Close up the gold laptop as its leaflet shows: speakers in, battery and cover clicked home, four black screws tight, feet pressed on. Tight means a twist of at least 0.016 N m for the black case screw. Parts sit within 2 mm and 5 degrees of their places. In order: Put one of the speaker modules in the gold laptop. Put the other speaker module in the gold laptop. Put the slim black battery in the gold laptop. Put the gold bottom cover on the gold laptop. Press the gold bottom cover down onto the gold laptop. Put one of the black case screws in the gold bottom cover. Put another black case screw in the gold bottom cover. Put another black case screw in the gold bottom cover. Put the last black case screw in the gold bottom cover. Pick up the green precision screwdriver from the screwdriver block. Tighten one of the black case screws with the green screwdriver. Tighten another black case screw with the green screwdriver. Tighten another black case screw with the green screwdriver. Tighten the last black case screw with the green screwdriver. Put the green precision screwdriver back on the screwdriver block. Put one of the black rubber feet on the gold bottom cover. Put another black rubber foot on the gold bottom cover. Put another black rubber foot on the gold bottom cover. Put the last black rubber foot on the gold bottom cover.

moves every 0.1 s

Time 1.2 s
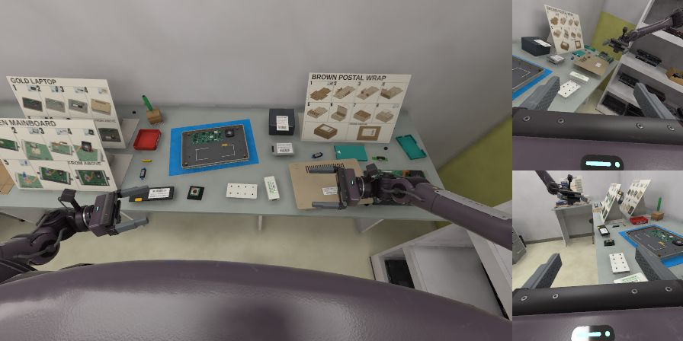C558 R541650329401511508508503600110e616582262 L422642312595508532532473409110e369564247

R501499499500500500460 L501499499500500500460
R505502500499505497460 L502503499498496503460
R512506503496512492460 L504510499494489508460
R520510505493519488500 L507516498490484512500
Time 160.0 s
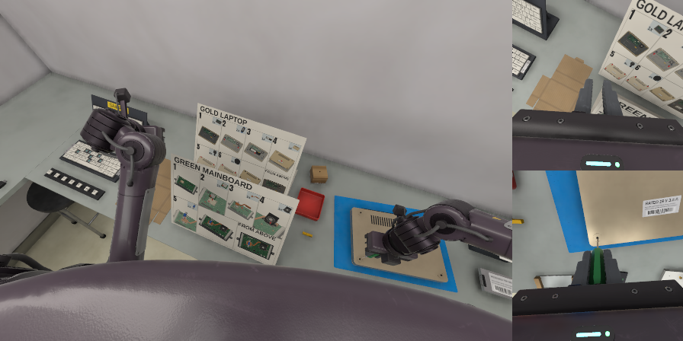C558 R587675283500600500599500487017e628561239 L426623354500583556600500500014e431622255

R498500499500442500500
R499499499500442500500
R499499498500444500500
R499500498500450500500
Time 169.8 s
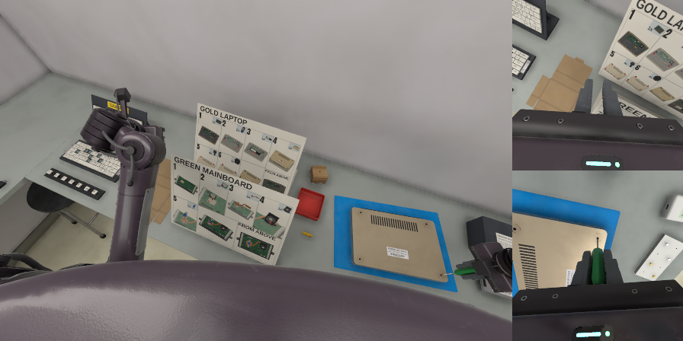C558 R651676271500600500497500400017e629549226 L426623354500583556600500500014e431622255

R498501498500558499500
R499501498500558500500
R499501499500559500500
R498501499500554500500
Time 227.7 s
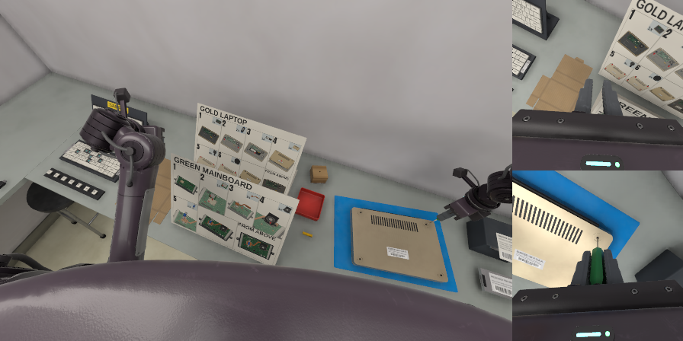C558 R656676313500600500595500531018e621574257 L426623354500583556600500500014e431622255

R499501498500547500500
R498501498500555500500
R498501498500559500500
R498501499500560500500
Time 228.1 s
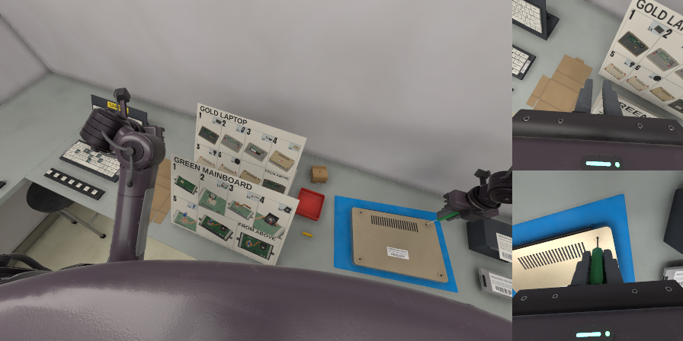C558 R656676313500600500589500454018e620577256 L426623354500583556600500500014e431622255

R498501499500559500500
R499501498500559500500
R499501498500559500500
R498501498500559500500
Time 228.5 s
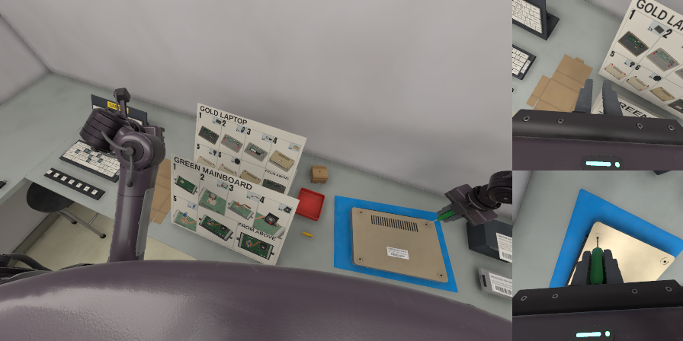C558 R656676313500600500520500402018e619579255 L426623354500583556600500500014e431622255

R498501498500559499500
R498501498500559500500
R499501498500560500500
R499501498500560500500
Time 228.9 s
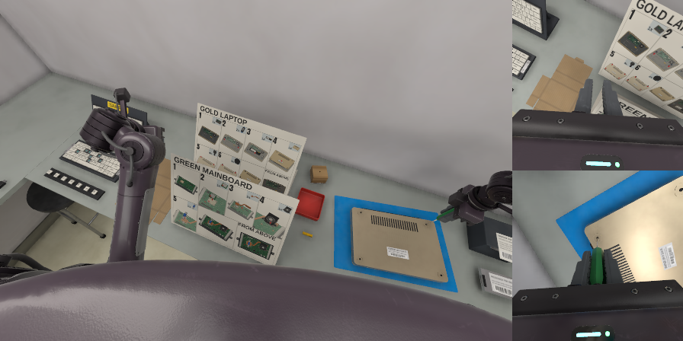C558 R656676313500600500436500423018e618582255 L426623354500583556600500500014e431622255

R499501498500559500500e494510502
R499501498500559500500
R498501498500559500500
R498501498500559500500
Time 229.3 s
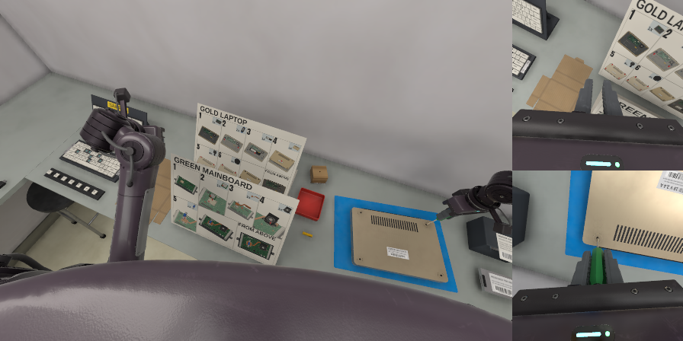C558 R656676313500600500400500502018e616586254 L426623354500583556600500500014e431622255

R498501498500559500500
R498501498500560500500
R499501498500560500500
R499501498500555500500
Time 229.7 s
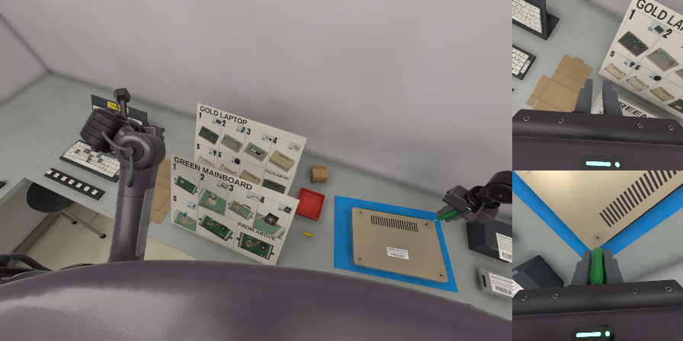C558 R656676313500600500439500580018e614589254 L426623354500583556600500500014e431622255

R499501498500534500500
R498501498500512500500
hold
R498501498500501500500
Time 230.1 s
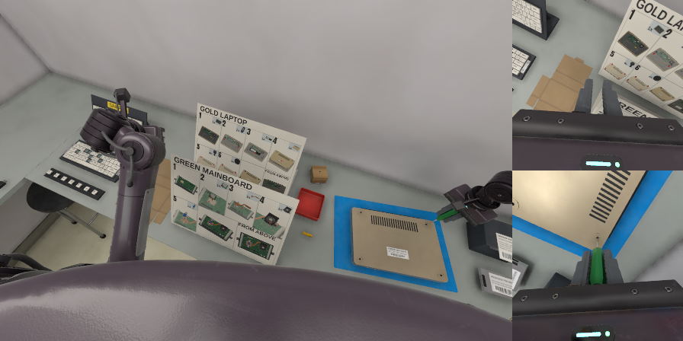C558 R656676313500600500465500594018e614590254 L426623354500583556600500500014e431622255

hold
R499500498
R499497498
R498496498500493500500
R498496498500471500500
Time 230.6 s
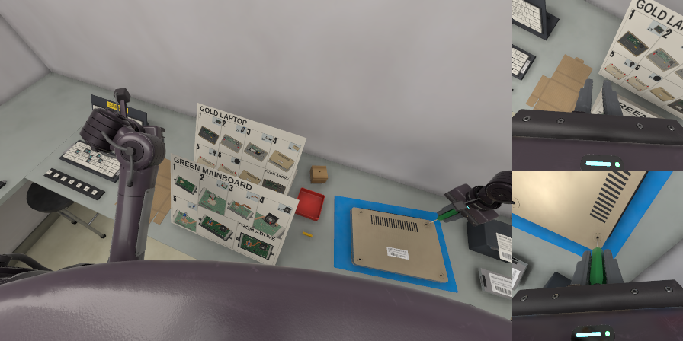C558 R656675313500600500461500592018e614589253 L426623354500583556600500500014e431622255

R498497499500451500500
R499498499500444500500
R499498498500442500500
R499498499501442500500
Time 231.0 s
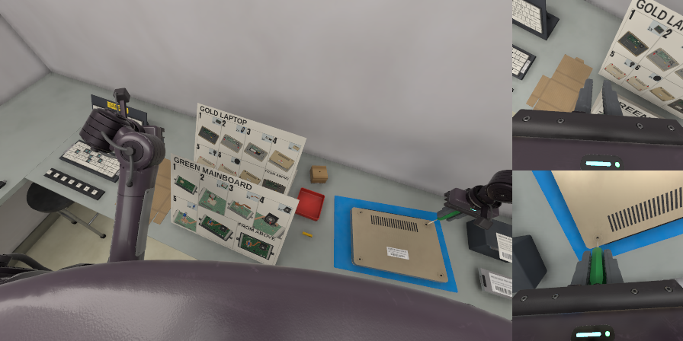C558 R656675313500600499406500535018e615586254 L426623354500583556600500500014e431622255

R499499499501442500500
R499499499500442500500
R499498499500442499500
R498498498500442499500
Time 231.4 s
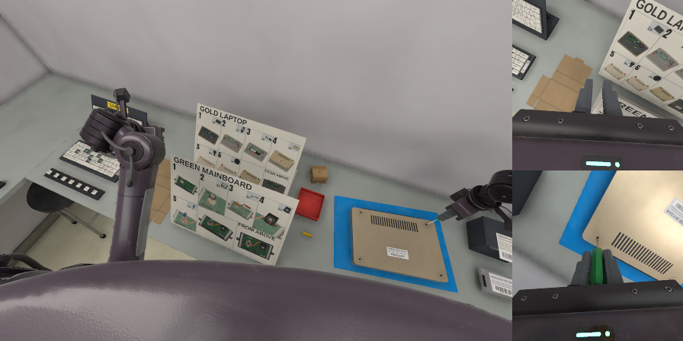C558 R656675313500600500414500449018e617583254 L426623354500583556600500500014e431622255

R498498498500442500500
R499498499500442500500
R499499499500442500500
R498499499500442500500
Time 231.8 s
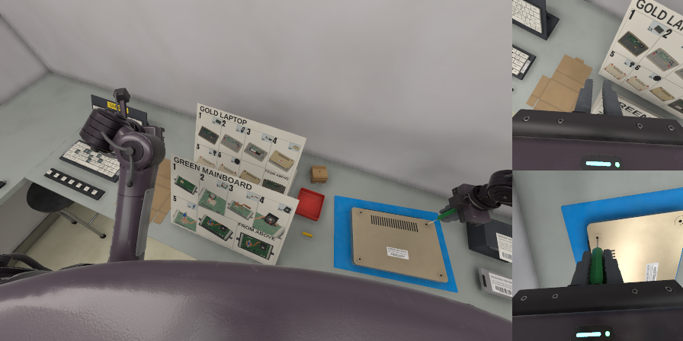C558 R656675313500600499487500401018e618580254 L426623354500583556600500500014e431622255

R499498499501442500500
R499498499501443500500
R498498499500442500500
R498498499500442500500
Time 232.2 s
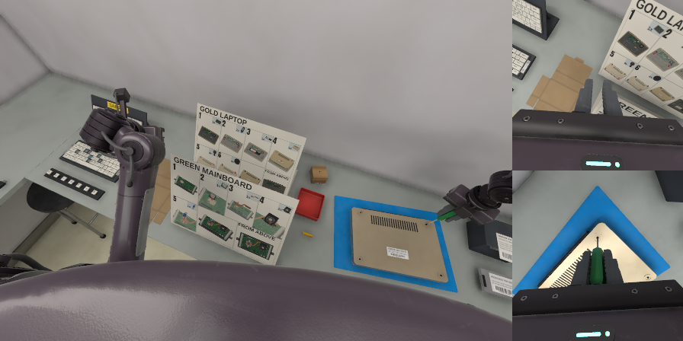C558 R656675313500600500569500428018e620577254 L426623354500583556600500500014e431622255

R498499499500442500500
R498499499500442500500
R498499499500445500500
R499499498500452500500
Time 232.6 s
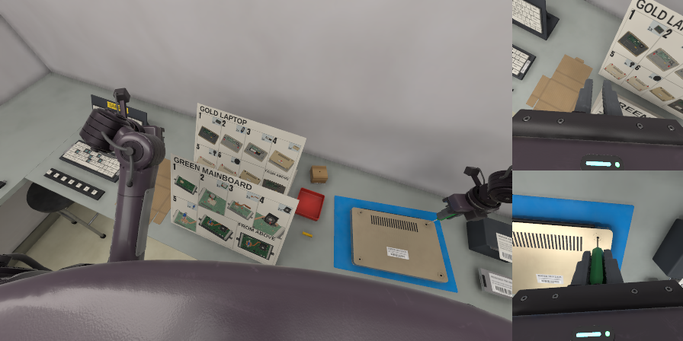C558 R656675313500600500600500507018e621575255 L426623354500583556600500500014e431622255

R499500498500463500500
R499501499500481500500
R498502499500495500500
hold
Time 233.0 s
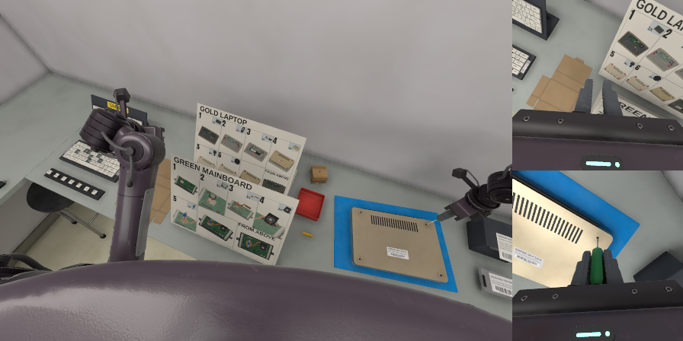C558 R656676313500600500592500540018e621574257 L426623354500583556600500500014e431622255

R498501498500500500500
hold
hold
R498501498500510500500
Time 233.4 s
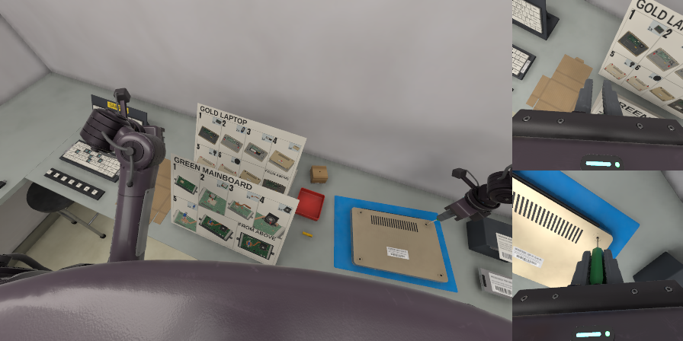C558 R656676313500600500592500539018e621574256 L426623354500583556600500500014e431622255

R499501499500521500500
R499501499500537500500
R498501498500552500500
R498501498500558500500
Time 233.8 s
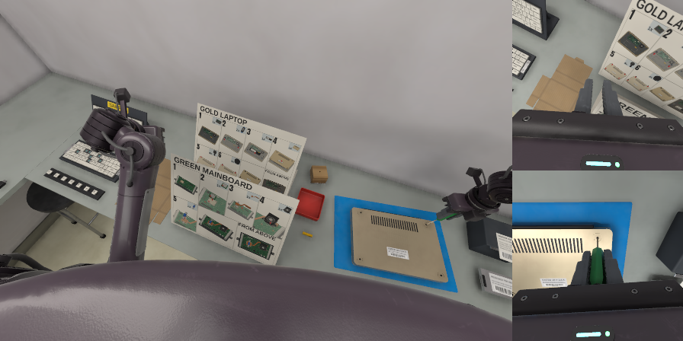C558 R656676313500600500597500478018e620576256 L426623354500583556600500500014e431622255

R498501498500559500500
R498501498500559499500
R498501498500559500500e495511500
R499501498500559500500
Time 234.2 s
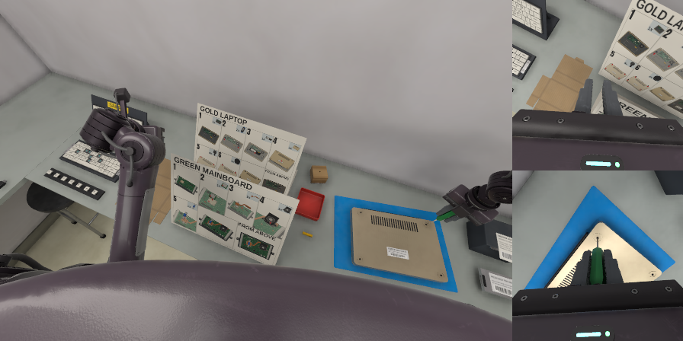C558 R656676313500600500544500410018e619579255 L426623354500583556600500500014e431622255

R499501498500555500500
R499501498500535500500
R499501498500513500500
hold
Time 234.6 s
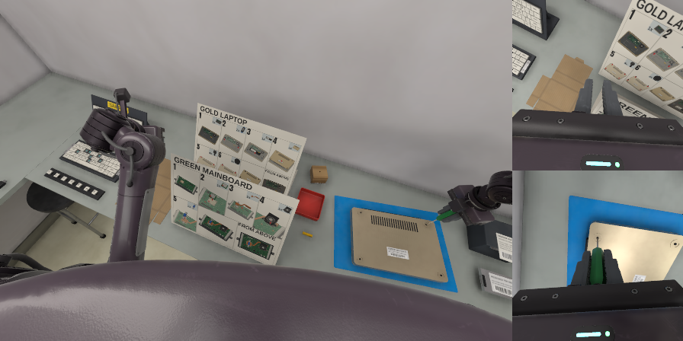C558 R656676313500600500504500400018e618581255 L426623354500583556600500500014e431622255

hold
R498501498500518499500
R498501498500533499500
R499501498500524500500
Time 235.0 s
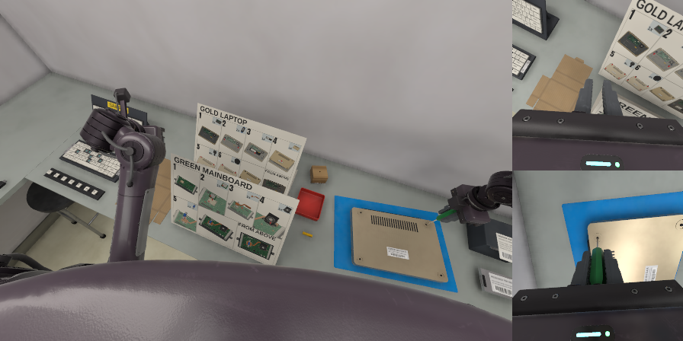C558 R656676313500600500476500403018e618582254 L426623354500583556600500500014e431622255

hold
hold
hold
R498500498500497500500
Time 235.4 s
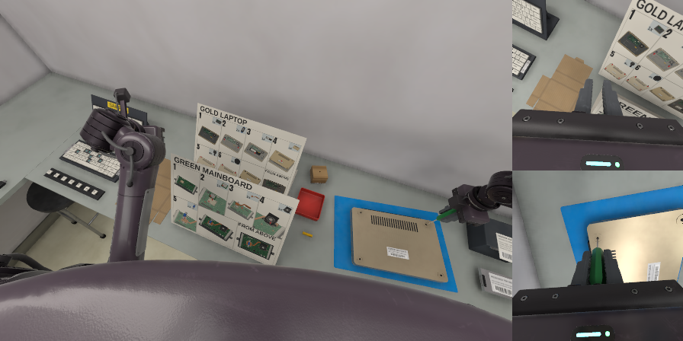C558 R656676313500600500474500403018e618582255 L426623354500583556600500500014e431622255

R498500498500492500500
R498500498500494500500
hold
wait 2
R498498498
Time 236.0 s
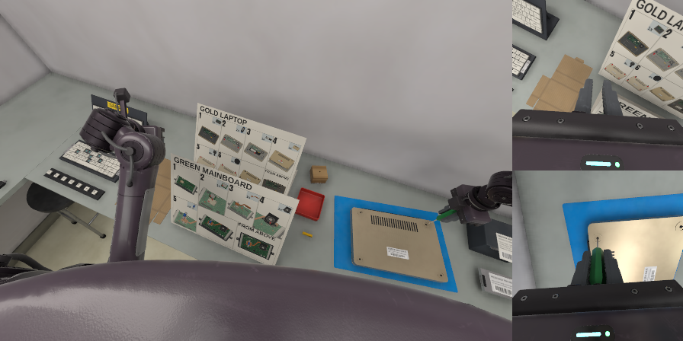C558 R656676313500600500481500402018e618581254 L426623354500583556600500500014e431622255

R498495499500500500500
R497487499500498500500
R495480499500494500500
R490479500500484500500
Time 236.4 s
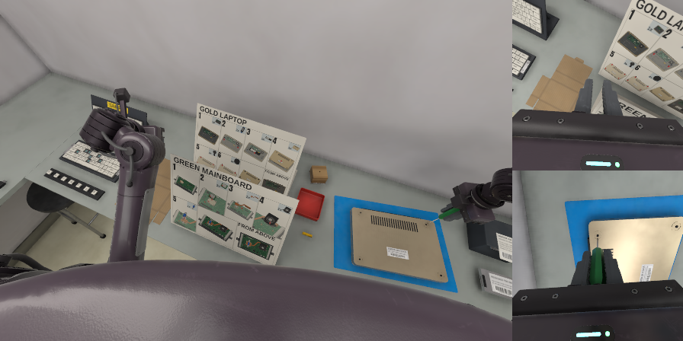C558 R655672313500600500486500401018e619580252 L426623353500583556600500500014e431622255

R483481501500473500500
R477487503500468500500
R473494504500468500500
R471498504500468500500
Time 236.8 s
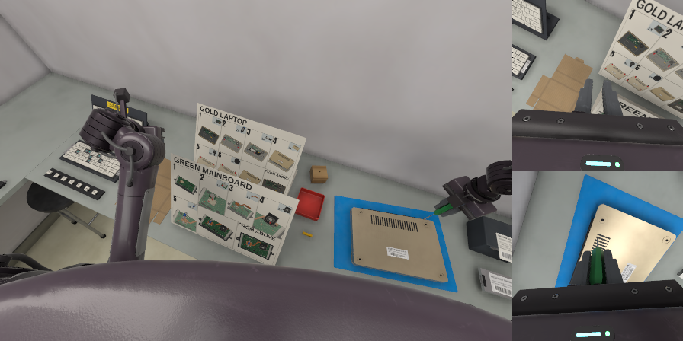C558 R646666315500600500531500405018e622577248 L426623354500583556600500500014e431622255

R471499504500467500500
R472499504500468501500
R472499505500468501500
R471499505500468500500
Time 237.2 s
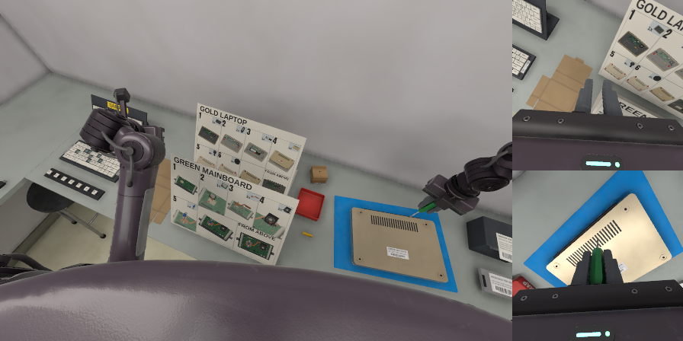C558 R634666317500600500573500432018e622577247 L426623354500583556600500500014e431622255

R471499505500468500500
R471499504500468500500e499498506
R471498504500468500500
R472498504500468500500
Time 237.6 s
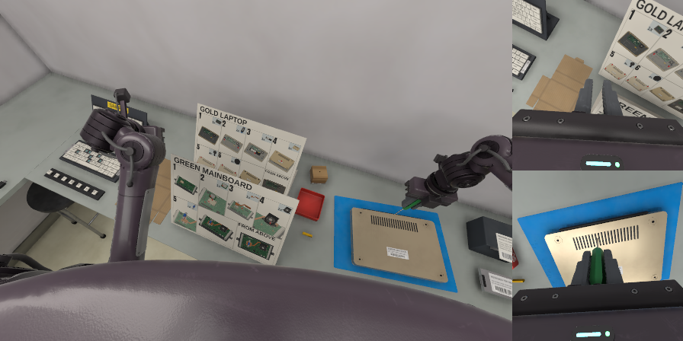C558 R622666320500600500597500476018e622576249 L426623354500583556600500500014e432622255

R472499504500468501500
R472499505500468500500e498499510
R472499505501467500500e498499511
R471499505500467500500e496502511
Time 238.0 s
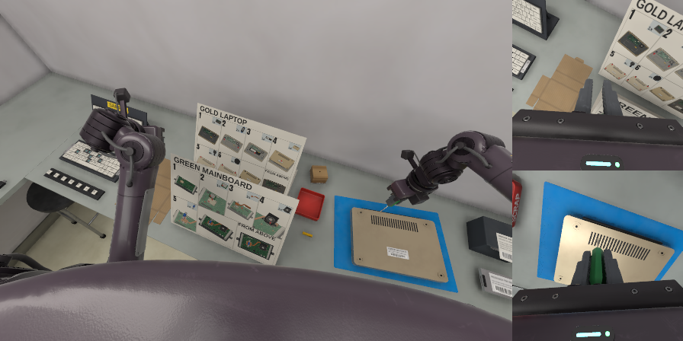C558 R610666322500600500596500526018e621576252 L426623353500583556600500500014e431622255

R472499504500469500500e495501513
R477502503500472500500e496499512
R482506502500476500500e496500511
R488507501500483500500e495504509
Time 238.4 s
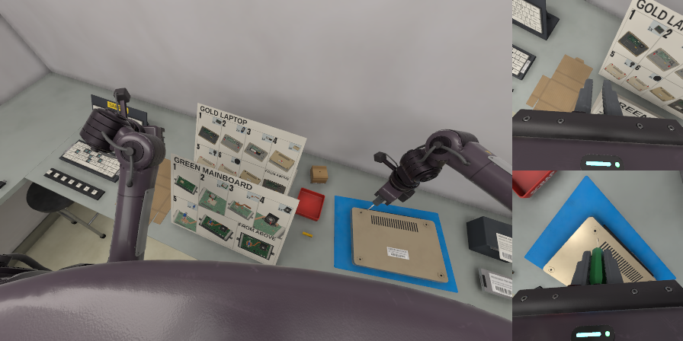C558 R600668324500600500576500565018e620576257 L426623353500583556600500500014e431622255

R494505500500489500500
R497503499
hold
R499499499500500500500
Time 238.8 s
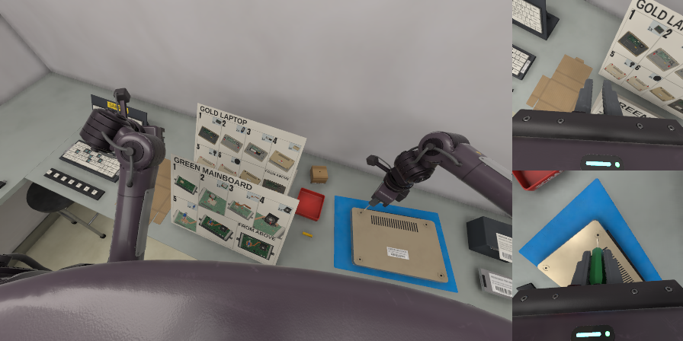C558 R598670325500600500569500572018e619577258 L426623353500583556600500500014e431622255

hold
R499500499
R499505499
R499510499
R499510499
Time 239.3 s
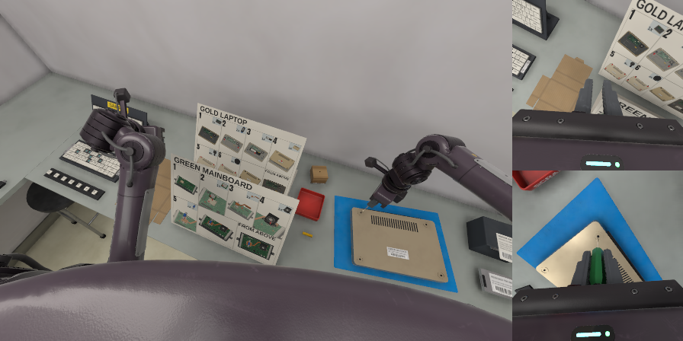C558 R598673325500600500569500572018e618578258 L426623353500583556600500500014e431622255

R500508499501500500500
hold
hold
hold
R499500498
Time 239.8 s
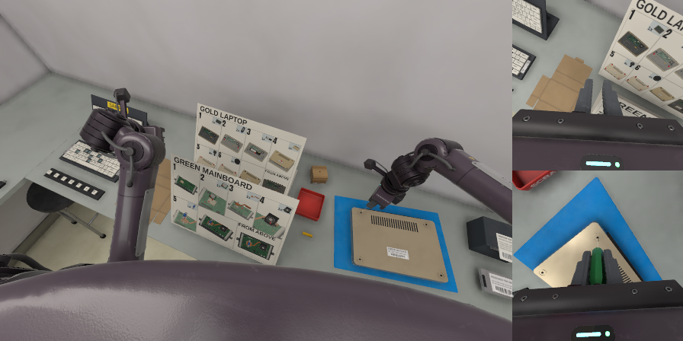C558 R598675325500600500569500572018e618579258 L426623353500583556600500500014e431622255

R499501498
R499501499
hold
R499501499
R499502499
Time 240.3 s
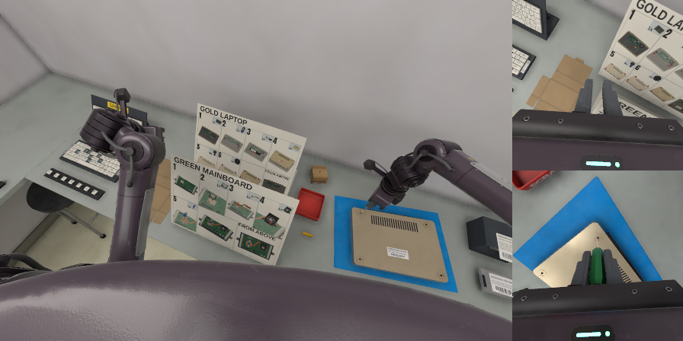C558 R598675325500600500569500572018e618579258 L426623353500583556600500500014e431622255

hold
hold
R499501499500524500500
R499502499500549500500
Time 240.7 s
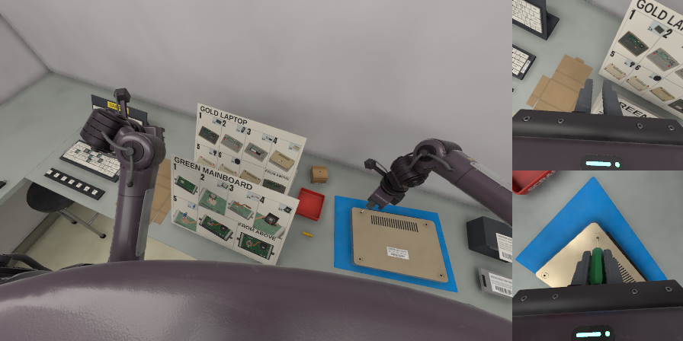C558 R598675325500600500579500561018e618580258 L427623354500583556600500500014e432622255

R500502499500558500500
R500502499500559500500
R500501499500558500500
R500501498500558500500
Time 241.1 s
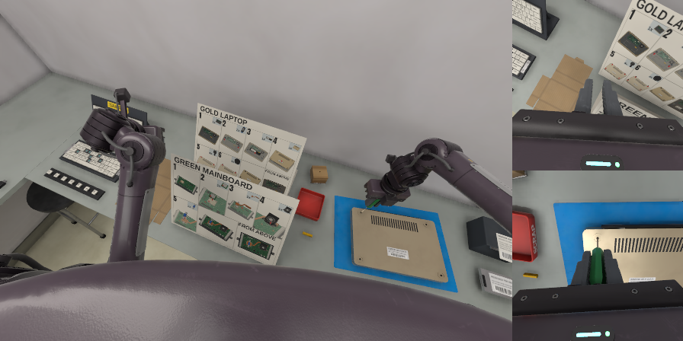C558 R599676325500600500597500477018e617583257 L427623354500583556600500500014e432622255

R500501498500559500500
R499501498500559500500
R499501498500558500500
R499501498500558500500
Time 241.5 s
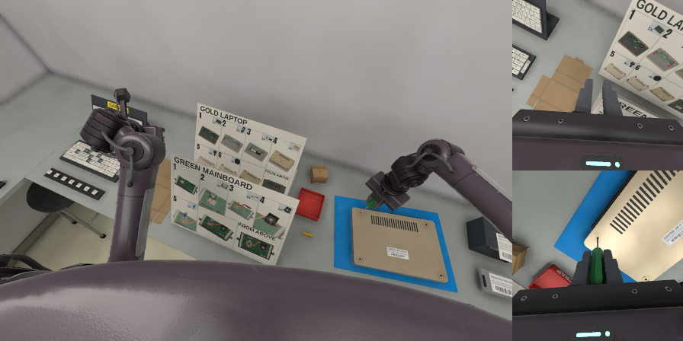C558 R599676325500600500543500410018e615586255 L426623354500583556600500500014e432622255

R499501498500558500500e497504501
R499501498500559500500
R499501498499559500500e498501503
R499501498499554500500
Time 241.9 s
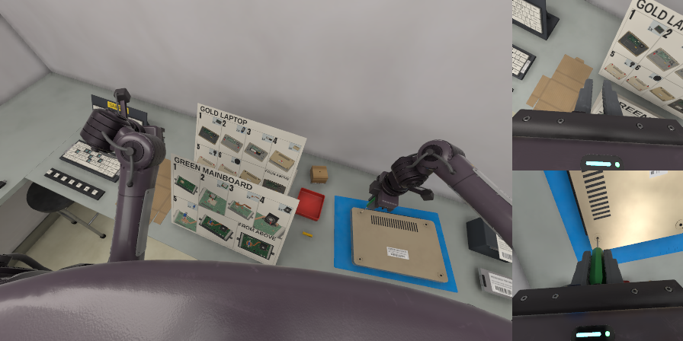C558 R599676325500600500456500410018e615587255 L427623354500583556600500500014e432622255

R499501498500533500500
R499501498500512500500
hold
hold
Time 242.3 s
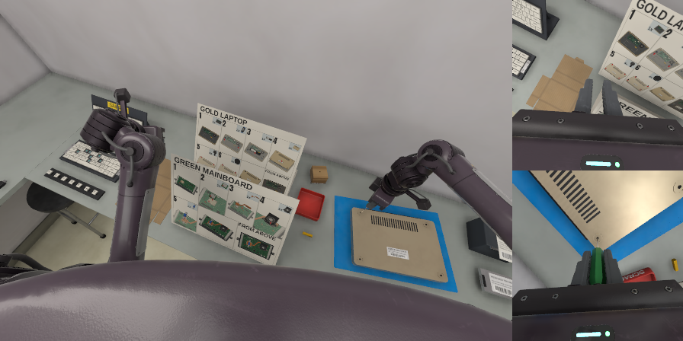C558 R599676324500600500431500428018e615588255 L427623354500583556600500500014e432622255

R499501498500521500500e499500503
R499501498500543500500e500498503
R499501498500551500500
R499501498500551501500e499501503
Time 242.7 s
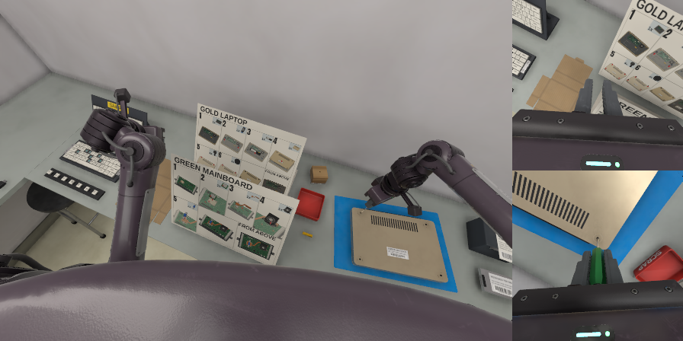C558 R599676324500600500404500471018e615588255 L427623354500583556600500500014e432622255

R499501498500551501500
R499501498500551500500e498503502
R498501499499552500500e498500504
R499501499500548500500
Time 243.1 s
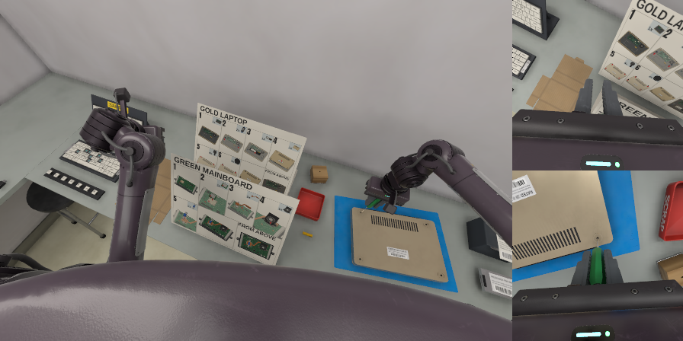C558 R598676324500600500412500548018e615587255 L427623354500583556600500500014e431622255

R499501498500529500500
R499501498500511501500
hold
hold
